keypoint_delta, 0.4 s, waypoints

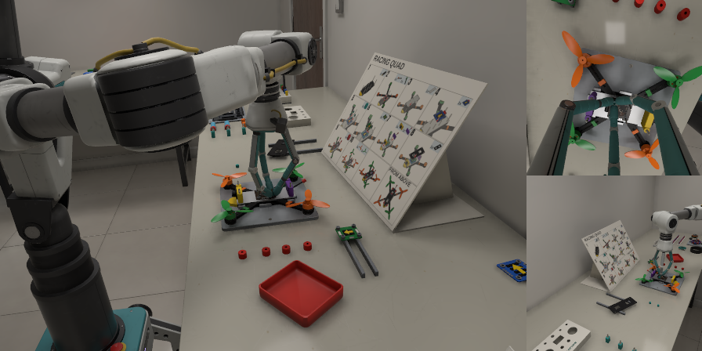R -10 392 758, 1 100 0, -98 1 18, 4, tips 0 -8 199, 8 5 199, -7 4 200. Base. Camera 428, -3 42 91, 100 8 0

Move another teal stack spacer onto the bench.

R500485499496500503504500501t500506498i493496497m507496497 B500500500
